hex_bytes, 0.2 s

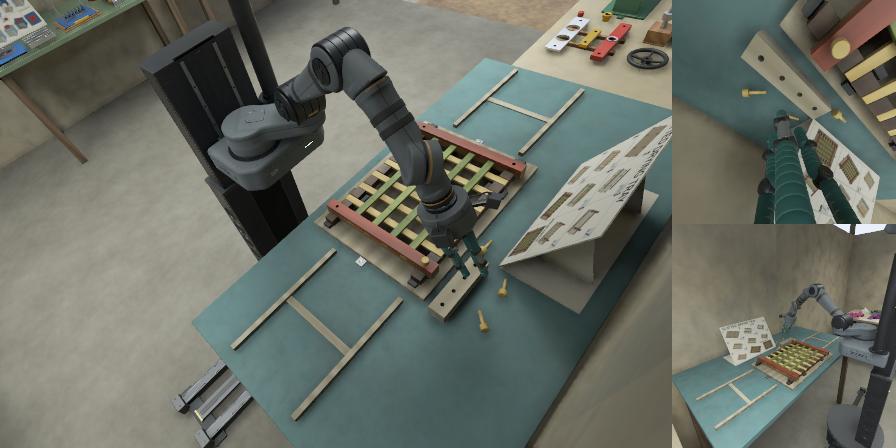R 163 772 439, 35 91 -22, -60 40 70, 30. Base. Camera 869, -15 78 61, 98 18 0

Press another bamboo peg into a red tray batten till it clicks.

8C578F827773885999C33800800800
